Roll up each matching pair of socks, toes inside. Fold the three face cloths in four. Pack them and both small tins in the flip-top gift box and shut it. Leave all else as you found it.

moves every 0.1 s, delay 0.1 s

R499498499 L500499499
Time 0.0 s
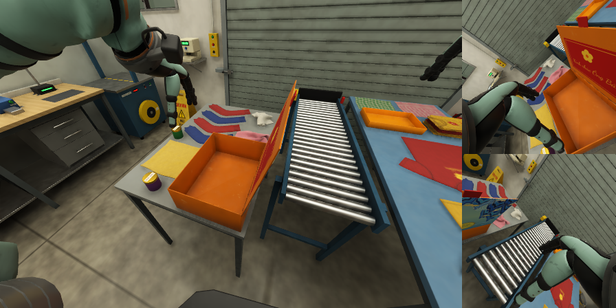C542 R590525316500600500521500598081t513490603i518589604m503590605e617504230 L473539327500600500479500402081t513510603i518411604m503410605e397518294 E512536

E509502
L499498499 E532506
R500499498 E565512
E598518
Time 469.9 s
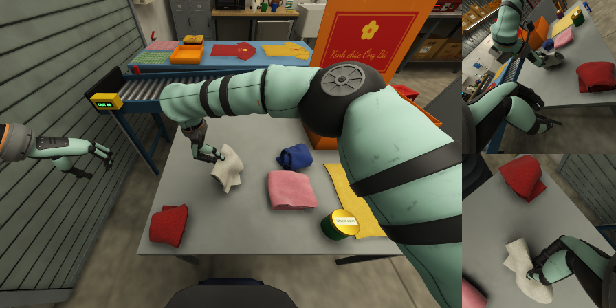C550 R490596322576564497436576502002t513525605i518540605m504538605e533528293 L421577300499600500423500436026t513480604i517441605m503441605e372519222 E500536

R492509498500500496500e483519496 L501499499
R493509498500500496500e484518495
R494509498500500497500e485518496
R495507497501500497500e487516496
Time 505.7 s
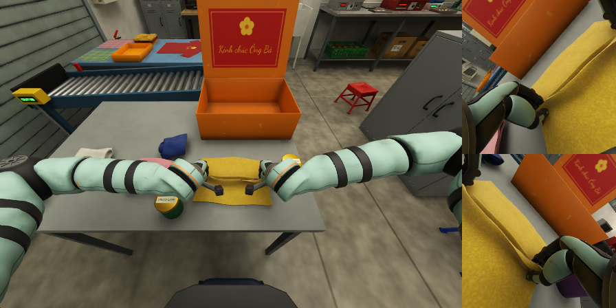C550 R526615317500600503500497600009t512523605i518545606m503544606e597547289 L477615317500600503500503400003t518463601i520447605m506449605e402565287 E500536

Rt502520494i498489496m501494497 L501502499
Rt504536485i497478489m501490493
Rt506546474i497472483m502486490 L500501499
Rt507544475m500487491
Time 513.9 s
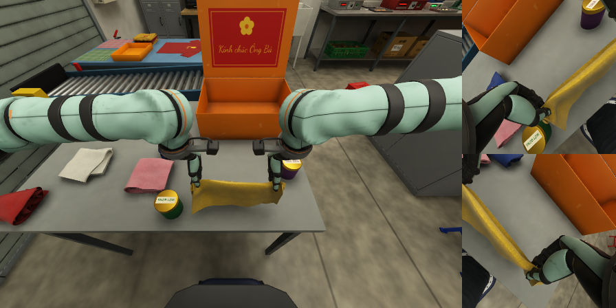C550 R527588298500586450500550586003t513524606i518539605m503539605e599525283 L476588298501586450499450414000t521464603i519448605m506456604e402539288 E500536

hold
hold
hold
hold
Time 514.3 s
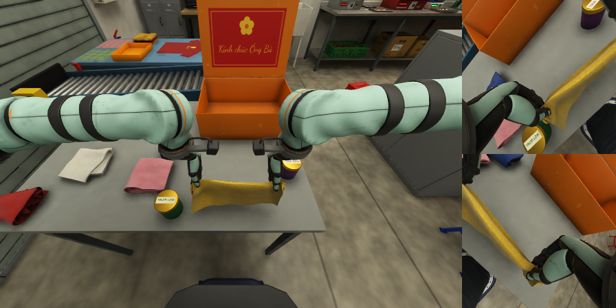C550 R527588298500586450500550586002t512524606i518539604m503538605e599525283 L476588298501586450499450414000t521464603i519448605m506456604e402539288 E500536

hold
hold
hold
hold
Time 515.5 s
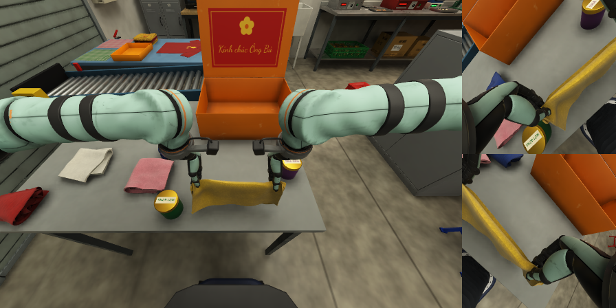C550 R527588298500586450500550586002t512524606i518539604m503538605e599525283 L476588298501586450499450414000t521464603i519448605m506456604e402539288 E500536

hold
hold
hold
hold
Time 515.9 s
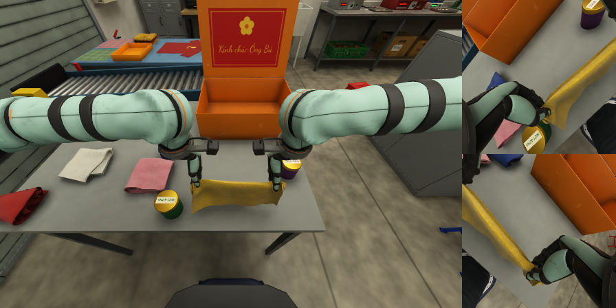C550 R527588298500586450500550586002t512524606i518539604m503538605e599525283 L476588298501586450499450414000t521464603i519448605m506456604e402539288 E500536

hold
hold
hold
hold
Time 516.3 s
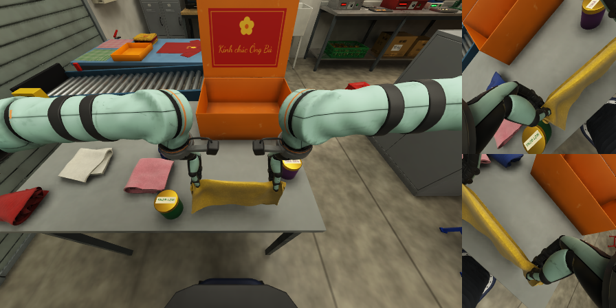C550 R527588298500586450500550586002t512524606i518539604m503538605e599525283 L476588298501586450499450414000t521464603i519448605m506456604e402539288 E500536

hold
hold
hold
hold
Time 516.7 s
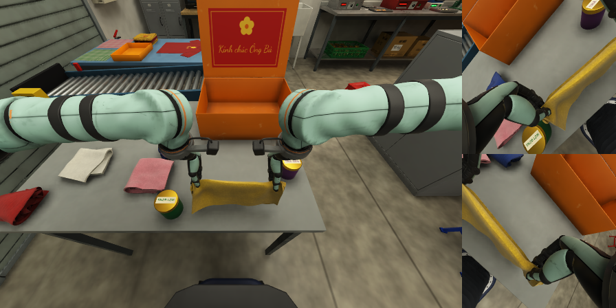C550 R527588298500586450500550586002t512524606i518539604m503538605e599525283 L476588298501586450499450414000t521464603i519448605m506456604e402539288 E500536

hold
hold
hold
hold
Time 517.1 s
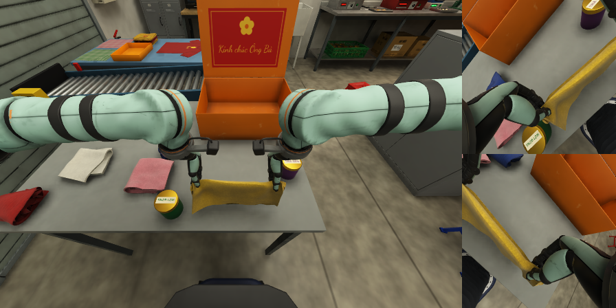C550 R527588298500586450500550586002t512524606i518539604m503538605e599525283 L476588298501586450499450414000t521464603i519448605m506456604e402539288 E500536

hold
hold
hold
hold
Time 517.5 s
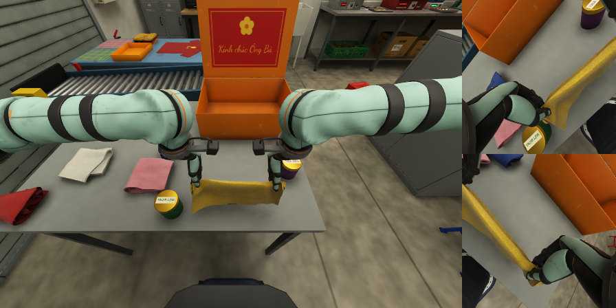C550 R527588298500586450500550586002t512524606i518539604m503538605e599525283 L476588298501586450499450414000t521464603i519448605m506456604e402539288 E500536

hold
hold
hold
hold
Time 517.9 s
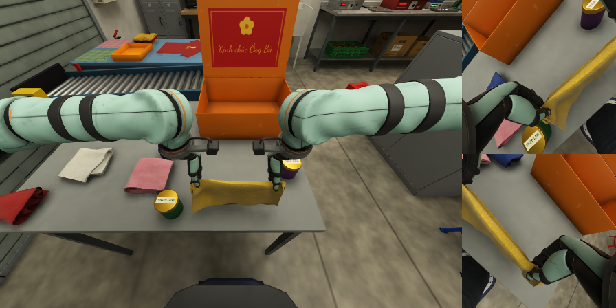C550 R527588298500586450500550586002t512524606i518539604m503538605e599525283 L476588298501586450499450414000t521464603i519448605m506456604e402539288 E500536

hold
hold
hold
hold
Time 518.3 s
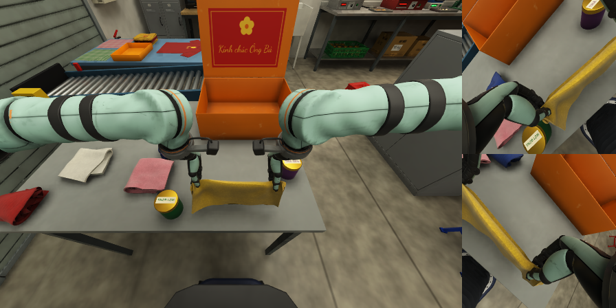C550 R527588298500586450500550586002t512524606i518539604m503538605e599525283 L476588298501586450499450414000t521464603i519448605m506456604e402539288 E500536

hold
hold
hold
hold
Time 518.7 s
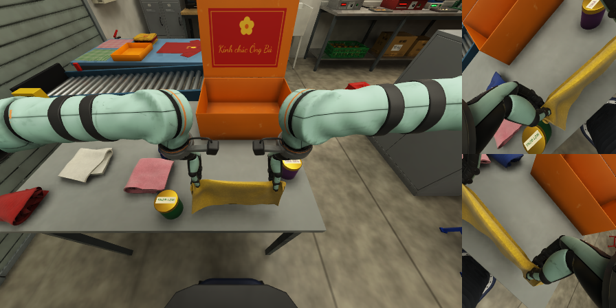C550 R527588298500586450500550586002t512524606i518539604m503538605e599525283 L476588298501586450499450414000t521464603i519448605m506456604e402539288 E500536

hold
hold
hold
hold
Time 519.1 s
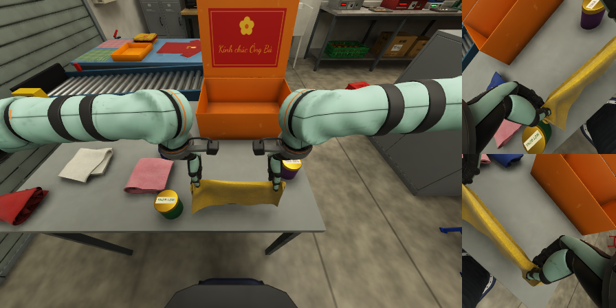C550 R527588298500586450500550586002t512524606i518539604m503538605e599525283 L476588298501586450499450414000t521464603i519448605m506456604e402539288 E500536

hold
hold
hold
hold
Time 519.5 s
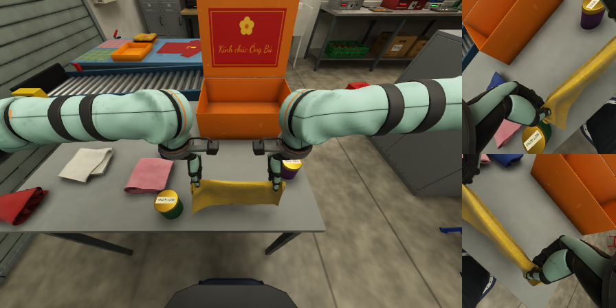C550 R527588298500586450500550586002t513524606i518539604m503538605e599525283 L476588298501586450499450414000t521464603i519448605m506456604e402539288 E500536

hold
hold
hold
hold
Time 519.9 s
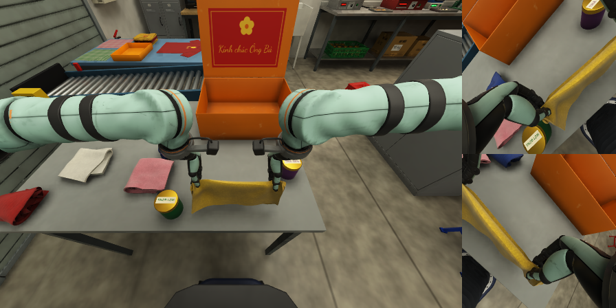C550 R527588298500586450500550586002t513524606i518539604m503538605e599525283 L476588298501586450499450414000t521464603i519448605m506456604e402539288 E500536

hold
hold
R500501502498500500500 L500501501498500501500
R500503505497500500500 L500503505496500501500
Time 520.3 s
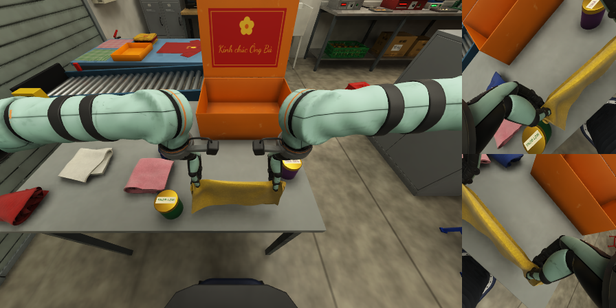C550 R527588298500586450500550586002t513524606i518539604m503538605e599525283 L476588298501586450499450414000t521464603i519448605m506456604e402539288 E500536

R500505507496500500500 L500505507496499500500
R500506508495500500500 L499506508496499500500t498467478
R500506509495500500500 L499506509495500500500
R500506508496500500500 L500506508495500500500
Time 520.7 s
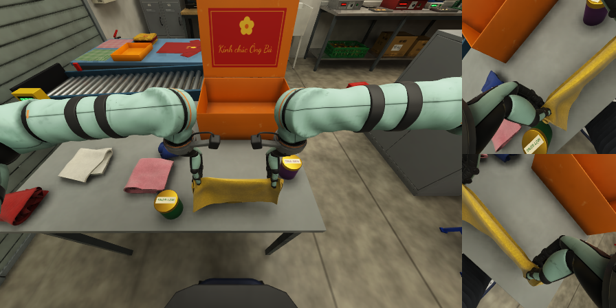C550 R527591302500582443500557582002t513524606i518539604m503538605e598527285 L476591302500582443500443418000t521464603i519448605m506456604e403542289 E500536

R500506508496500500500 L500506508496500500500
R500506508497500500500 L500506508497500500500
R500505507497500500500 L500506507498500500500
R500505507497500500500 L500506507498500500500
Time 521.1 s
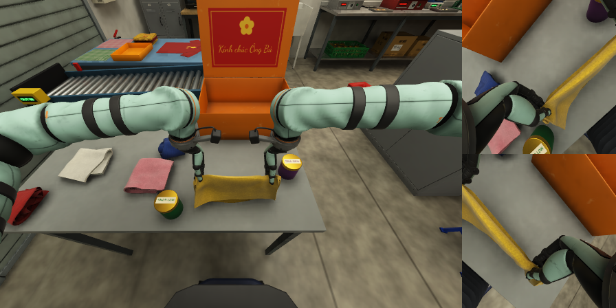C550 R527594306500579439500561579002t513524606i518539604m503538605e596531287 L476594306500579438500438421000t521465603i519448605m506457604e405545290 E500536

R500505508498500500500 L500505508497500500500e505511502
R500506508498500500500 L500505508497500500500
R500506507498500500500 L500506507498499500500
R500506507498500500500 L500506507498499500500
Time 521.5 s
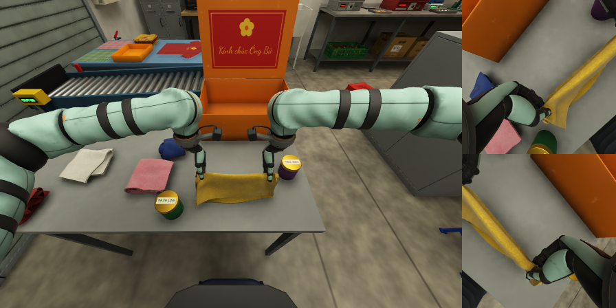C550 R527597309500577436500564577002t513524606i518539604m503538605e594534289 L476597309500576435499435424000t521465603i519449605m506457604e407549291 E500536

R501505508498500500500 L499505508498500500500
R501505508498500500500 L499506508498500500500
R500505507498500500500 L500506507498500500500
R500505507498500500500 L500505507498500501500
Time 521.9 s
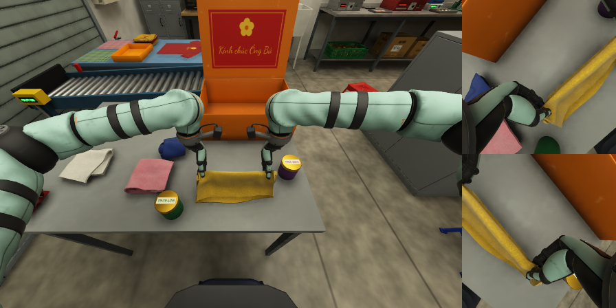C550 R527600313500574433500567574002t513524606i518539604m503538605e592536290 L476601313500574432499432426000t521465603i519449605m506457604e408551292 E500536

R500506507498500500500 L500505507498500501500
R500506507498500500500 L500505507498500500500
R500505507498500500500 L500505507498499500500
R500505507498500500500 L500505507498500500500
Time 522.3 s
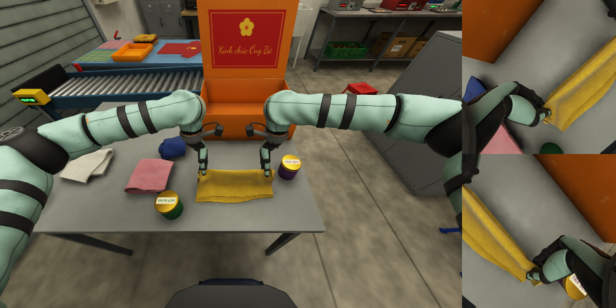C550 R527604317500572430500570572002t513524606i518539604m503538605e590539292 L476603317500571430500430429000t521465603i519449605m506457604e411553293 E500536

R500505507498500500500 L500505507498500500500
R500505507498500500500 L500505507498500500500
R500505507498500500500 L500505507
R500505507 L500505507499500500500
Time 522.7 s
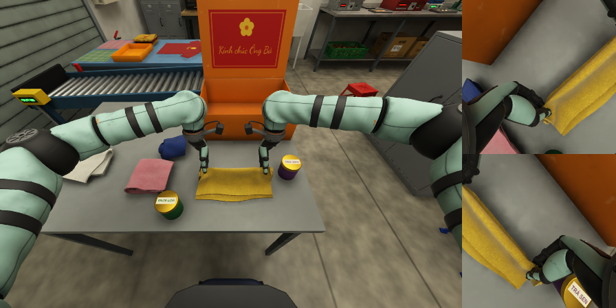C550 R527606320500569428500572569002t513524606i518539604m503538605e587542293 L477606321500569427499427431000t521465603i519449605m506457604e414555294 E500536

R500505507499500500500 L499504507
R500504507 L500505507
R501505507 L500505507
R501506507 L500505507
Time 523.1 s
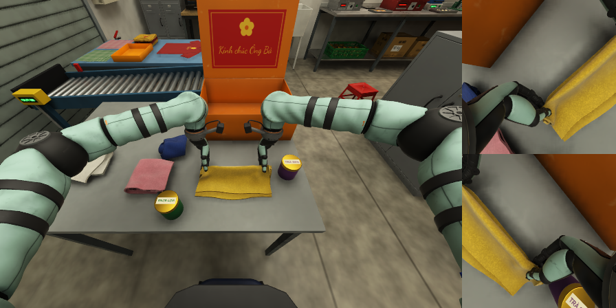C550 R527609324500568427500573568002t513524606i518539604m503538605e584544294 L477609324500568427499427432000t521465603i519449605m506457604e416557294 E500536

R500505506 L500505507
R500503505 L500504505
R500501503 L499502502500499500500
hold
